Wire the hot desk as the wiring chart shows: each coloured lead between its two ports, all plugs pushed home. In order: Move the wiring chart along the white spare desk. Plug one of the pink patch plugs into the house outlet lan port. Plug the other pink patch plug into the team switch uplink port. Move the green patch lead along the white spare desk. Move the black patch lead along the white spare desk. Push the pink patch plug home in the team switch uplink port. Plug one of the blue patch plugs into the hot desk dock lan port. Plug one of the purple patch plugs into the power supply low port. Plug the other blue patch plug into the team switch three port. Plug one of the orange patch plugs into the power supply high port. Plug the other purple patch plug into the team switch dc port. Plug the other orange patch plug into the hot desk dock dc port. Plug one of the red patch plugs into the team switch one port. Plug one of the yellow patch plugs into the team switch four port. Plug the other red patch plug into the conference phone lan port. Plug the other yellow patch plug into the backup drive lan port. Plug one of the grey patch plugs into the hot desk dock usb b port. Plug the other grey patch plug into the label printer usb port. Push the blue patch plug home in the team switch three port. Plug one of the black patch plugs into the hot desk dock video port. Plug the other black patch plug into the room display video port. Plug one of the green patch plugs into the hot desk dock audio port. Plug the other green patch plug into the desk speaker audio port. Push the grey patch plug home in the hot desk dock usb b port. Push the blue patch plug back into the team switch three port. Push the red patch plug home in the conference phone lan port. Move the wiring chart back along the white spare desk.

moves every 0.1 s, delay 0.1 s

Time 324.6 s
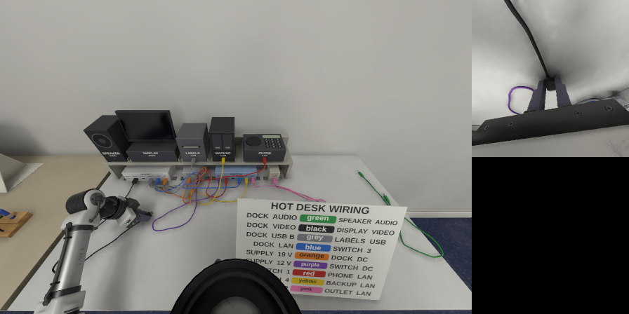C543 R412654325526593527427501568019e424620225 E500543

hold
R499491503500498500500
R499478506500496500500e493488503
R500463511500493500500e489481507
R501455515500489500500e488479511
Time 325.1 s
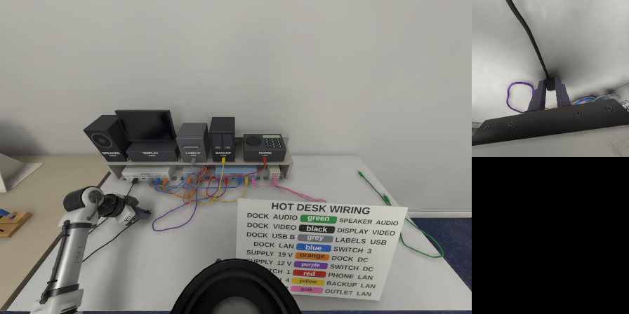C543 R411648326525593528424501565019e422616227 E500543

R501452520500485500500e488477515
R500453524500482500500e488476518
R500454526501481500500e488474521
R501455527501481500500e489474523
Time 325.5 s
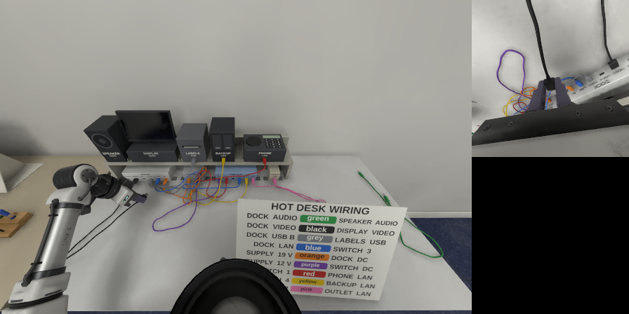C543 R411631334519593532413501549019e418609232 E500543

R501460531501481500500e490474528
R500468537500480499500e492475533
R500483544500481499500e495480537
R500496546501482500500e499487538
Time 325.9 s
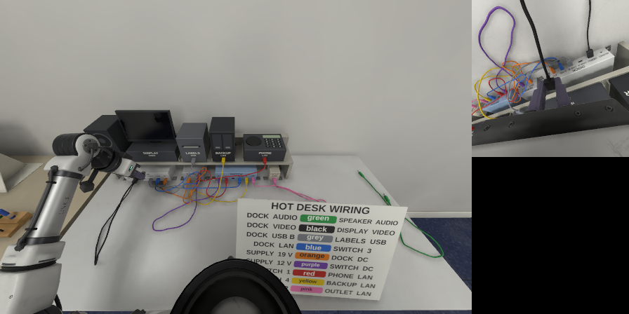C543 R411614347509593536403501522019e413597244 E500543

R500510540501486501500e502497531
R500518531501491501500
R499520520500495501500
R499515512500497500500
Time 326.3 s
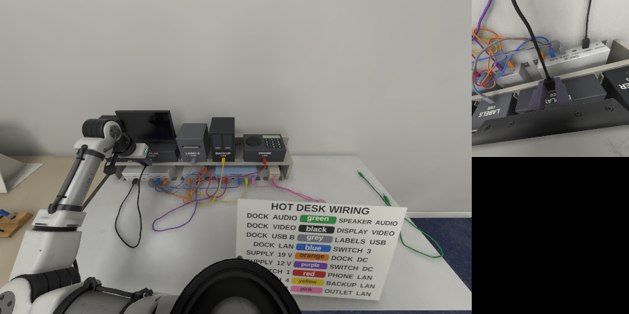C543 R411617363501593537400500502019e414595257 E500543

R500508505
hold
R500501499
hold
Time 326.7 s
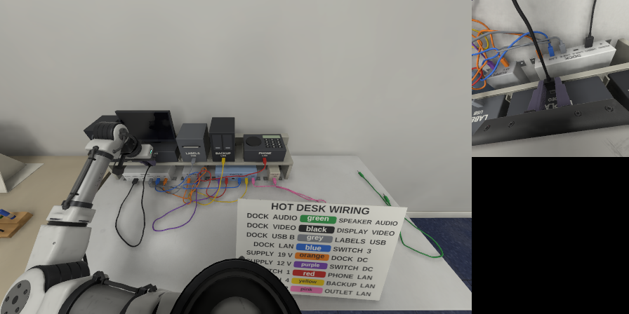C543 R411621367500593537400500499019e414597260 E500543

hold
hold
R499500503
R499500506
R500500507
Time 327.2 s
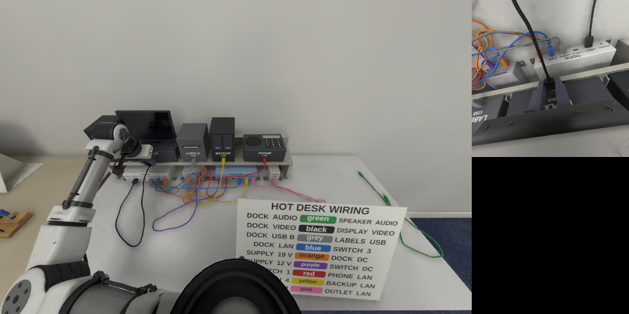C543 R411621367500593537400501499019e414597260 E500543

R500499506
R500500506
R500500506
hold
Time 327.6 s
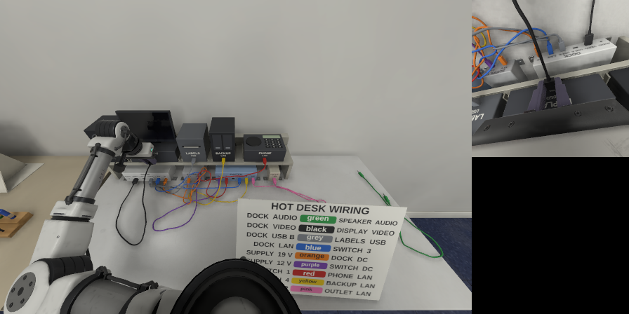C543 R411621369500593536400501499019e415596263 E500543

hold
R501500505
R500500506
R500500508
R501501510
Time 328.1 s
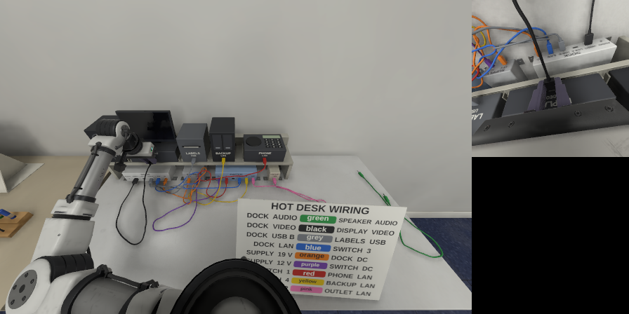C543 R411621370500594535400501499019e415596264 E500543

R501500509
R501500508
R501500508
hold
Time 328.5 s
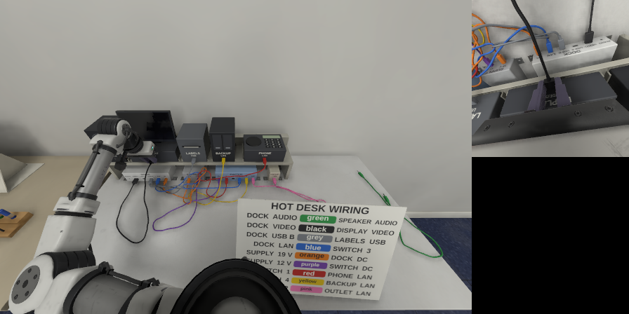C543 R411621371500594535400501499019e415595265 E500543

R501501505
R501501502
R501501500
R501500499
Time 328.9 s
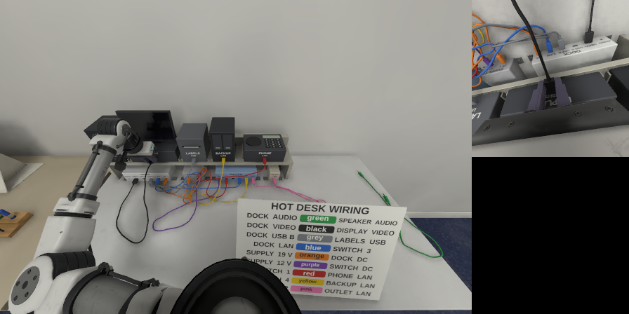C543 R411621370500593536400500499019e415596264 E500543

R501500499
hold
R501500499
hold
R501500499500500500512
hold
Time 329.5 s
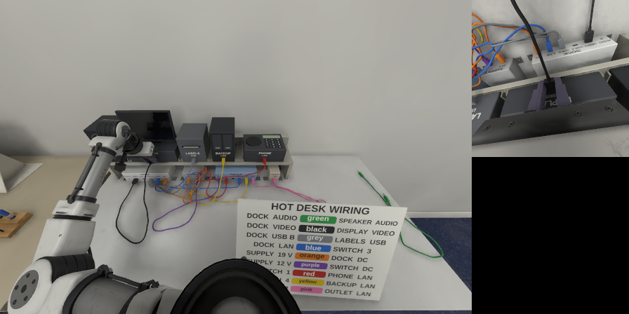C543 R411621370500593537400500499019e415596263 E500543

R501501500
hold
R500500501
Re499497499
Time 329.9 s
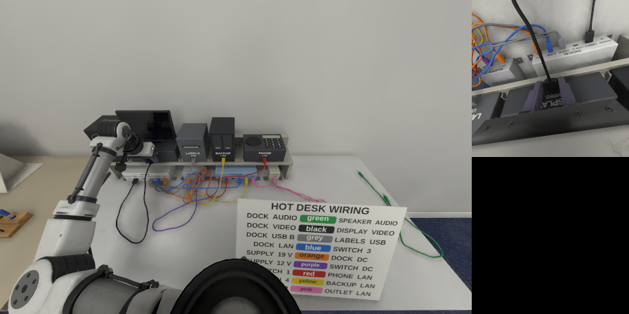C543 R411621370500593537400500499031e415597263 E500543

hold
hold
hold
hold
R500495500e500495499
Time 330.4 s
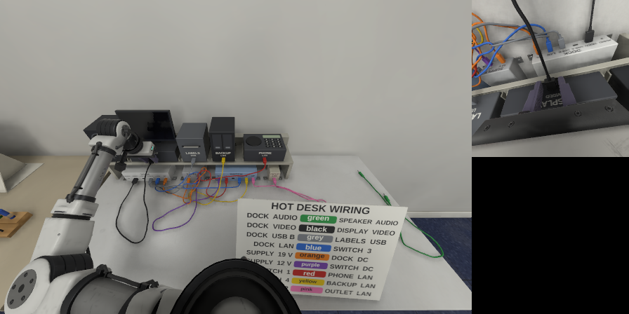C543 R411621371500593537400500499031e415595263 E500543

R500487500e500486499
R500479500e500479499
R500476500e500477499
R500478500e500478499
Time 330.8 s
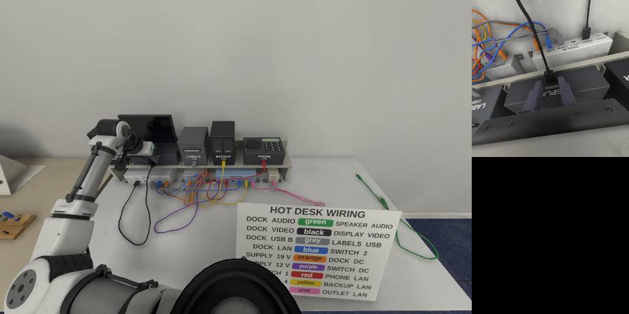C543 R411620371500593537400500499031e415596263 E500543

R500483500e500482499
R500491500e500490499
hold
hold
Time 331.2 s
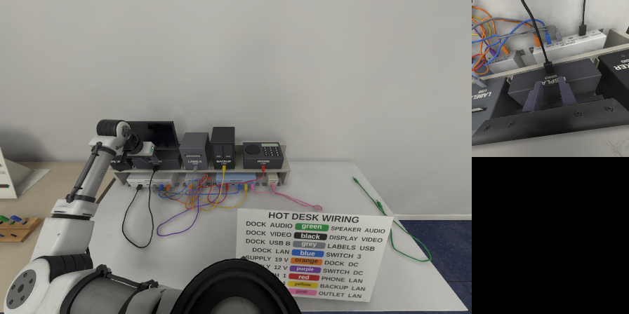C543 R411621371500593537400500499031e415595263 E500543

hold
hold
Re499495497
Re496481494
Re494467491
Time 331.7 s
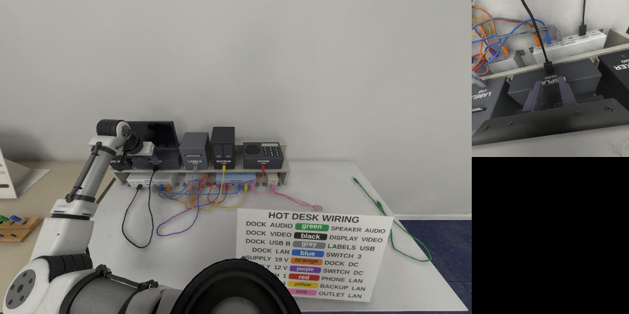C543 R411621371500593537400500499031e414595263 E500543

Re494458488
R500499500e497457491
Re500458493
Re502457496
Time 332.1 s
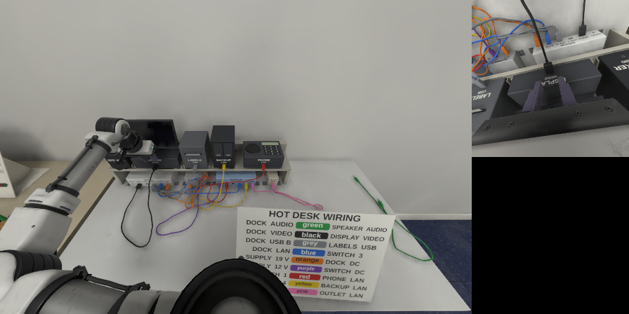C543 R411620371500593537400500499031e413574258 E500543

Re504461497
R500498501e506460500
Re509459502
Re511461503
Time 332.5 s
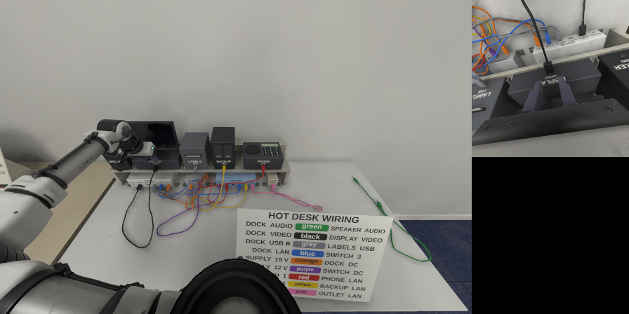C543 R411621371500593537400500499031e414562258 E500543

Re512464505
R500499500501500500500e510473504
Re505487502
hold
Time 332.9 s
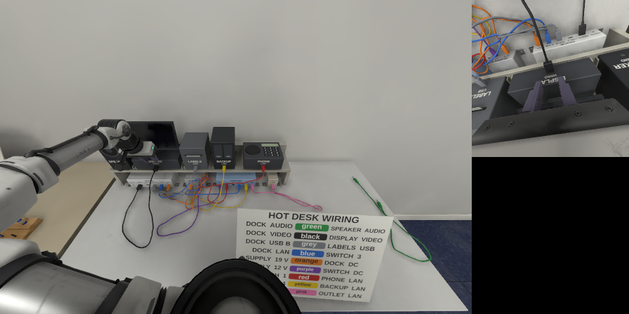C543 R411621370500593538400500499031e419546260 E500543

hold
R506499492499500500500e498502492
R515498485e496505484
R531499484e494509483
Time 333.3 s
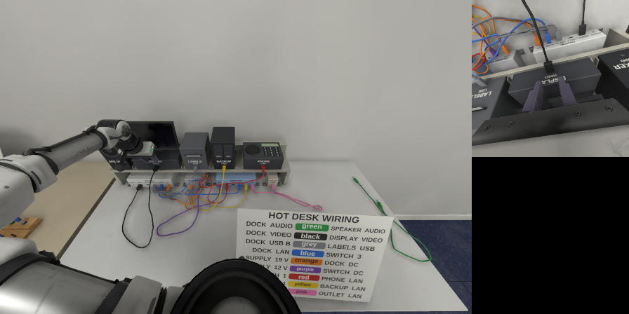C543 R412621369500593537400500499031e419546259 E500543

R547500488499500500491e494512489
R557500490e494516495
R558500491499500500500e497510501
R559500491499499499500e500503508
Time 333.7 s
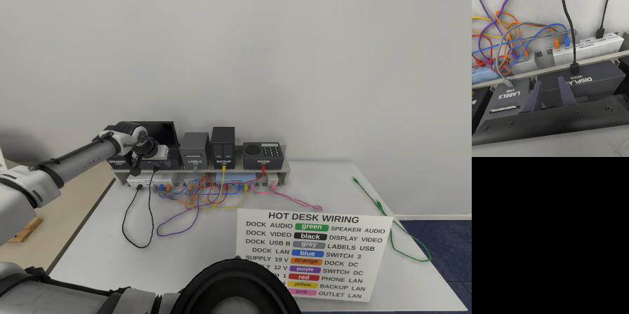C543 R429620364499593536400500499031e416551254 E500543

R560500492498500499500e500504513
R559500492498500500500
R559501492
R559500492499500499500e505502526
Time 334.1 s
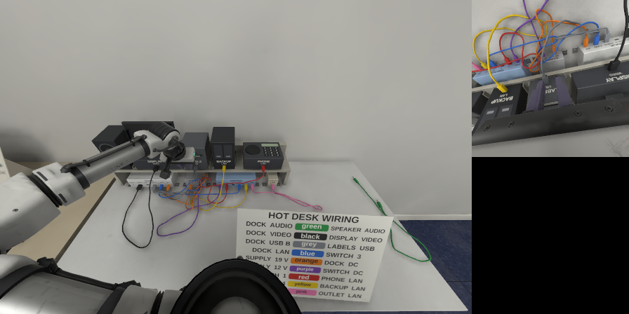C543 R454620360499594535400500498022e417552259 E500543

R559501492498500499500e505507531
R559501492e510500535
R559500492499500500500e515492537
R559500491499499500500e517494540
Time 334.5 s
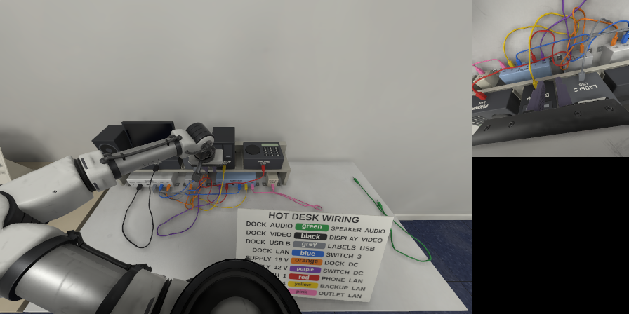C543 R482620357499594533400499497022e421551275 E500543

R558501491e517508544
R552505492498500499500e517512542
R543508494
R532510496499500500500
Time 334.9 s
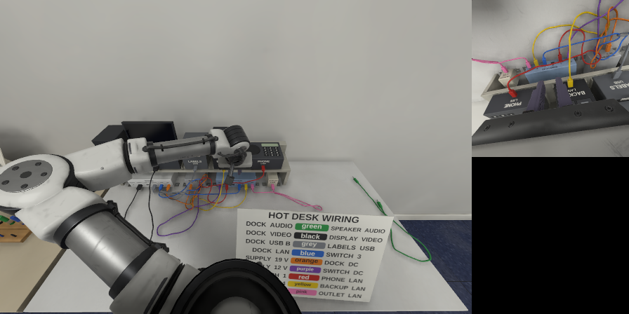C543 R502621354498595532400499496022e426553289 E500543

R521510497
R510506498
R503502499
hold
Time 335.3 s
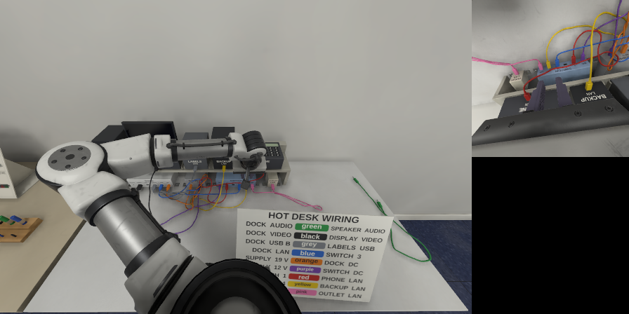C543 R512624352498595531400499496022e432554298 E500543

hold
B500498500
B500493500
B500486500
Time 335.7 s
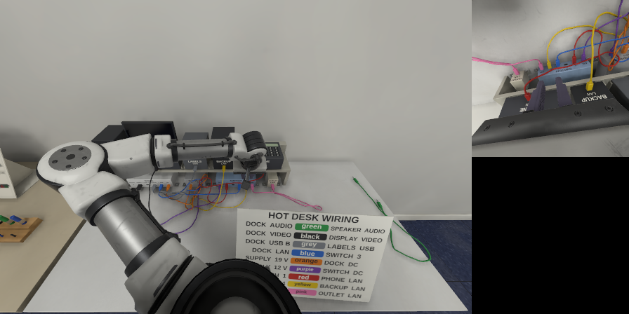C543 R512624352498595531400499496022e432554298 E500543

B500479500
B500473500
B501468500
B501464500
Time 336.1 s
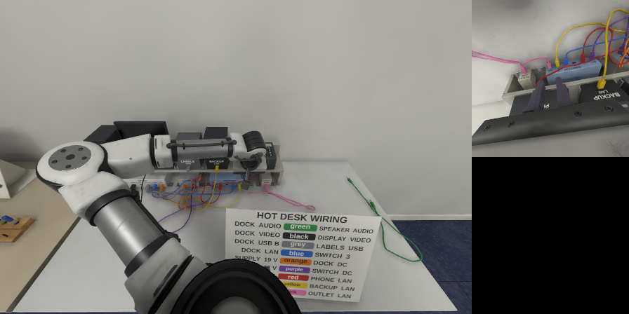C543 R512624352498595531400499496022e430554298 E500543

B501461500
B500459500
B500459500
B500460500
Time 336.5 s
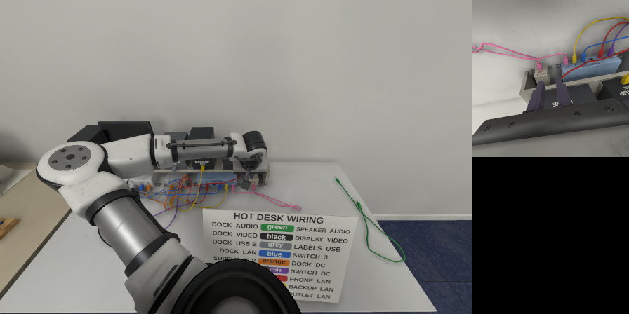C543 R512624352498595531400499496022e429554298 E500543

B501463500
B501467500
B501472500
B500477500
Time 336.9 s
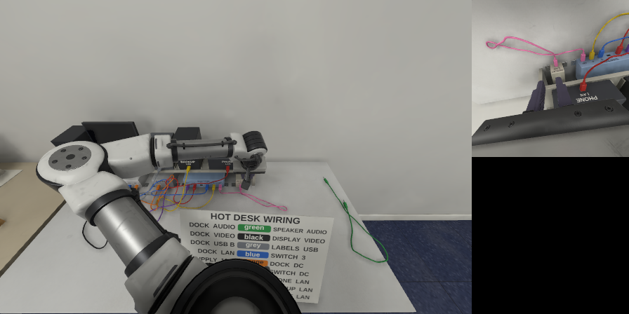C543 R512624352498595531400499496022e431554298 E500543

B500484500
B500491500
hold
hold
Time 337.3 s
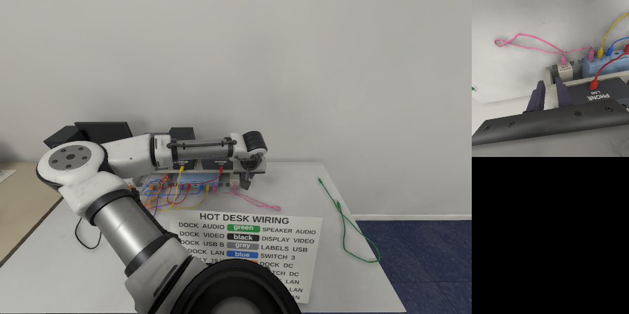C543 R512624352498595531400499496022e431554298 E500543

hold
hold
hold
R512500503
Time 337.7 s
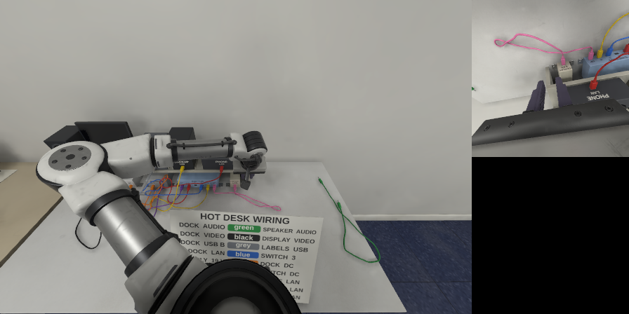C543 R512624352498595531400499496022e432554298 E500543

R526500507
R542500512499500500500e534500537
R552500516e543498542
R557500517499500500500e549500542
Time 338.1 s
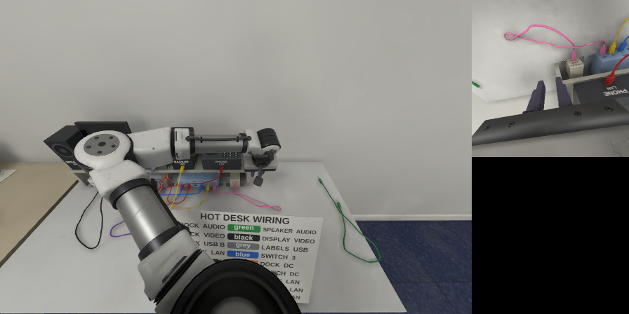C543 R528624357498595530400499496022e444554311 E500543

R558500516499500500500e552502538
R559500516499499500500e554504534
R559500517499499500500e555505530
R559500517499500499500e556506525
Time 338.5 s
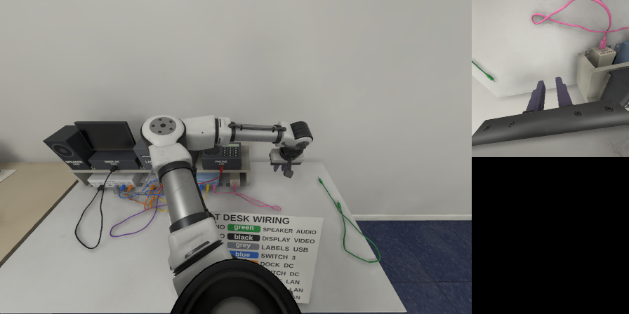C543 R549624363497596528400498495022e461555323 E500543

R559499517499500499500e556506520
R559500517e557508516
R559500517e559510513
R559501517499500500500e559510508
